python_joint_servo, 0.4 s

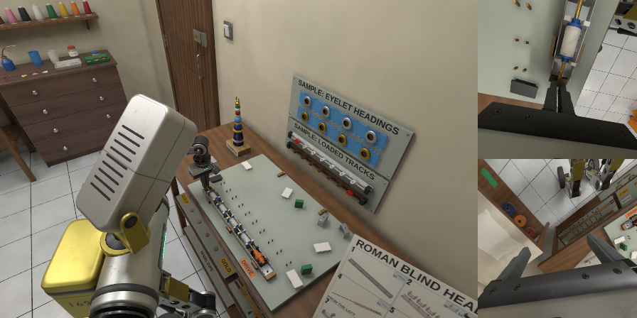R joints 145 73 -102 122 -53 115 -124, 270 -299 315, 0 0 -100, 0 100 0, 110. L joints 109 125 -111 133 -101 94 -55, 194 450 56, 0 0 -100, -90 -44 0, 5. Torso joints 353. Base. Camera 259 -367 862, 8 77 -64, 99 -11 -1
right.servo_j([2.528, 1.280, -1.773, 2.132, -0.923, 2.012, -2.168])
right.gripper.move(0.110)
left.servo_j([1.899, 2.176, -1.930, 2.313, -1.768, 1.633, -0.954])
left.gripper.move(0.005)
torso.move(0.353)
base.move(0.000, 0.000, 0.000)

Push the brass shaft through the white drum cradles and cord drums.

right.servo_j([2.529, 1.279, -1.773, 2.131, -0.922, 2.012, -2.168])
left.servo_j([1.914, 2.104, -1.973, 2.367, -1.763, 1.620, -0.827])
left.gripper.move(0.000)
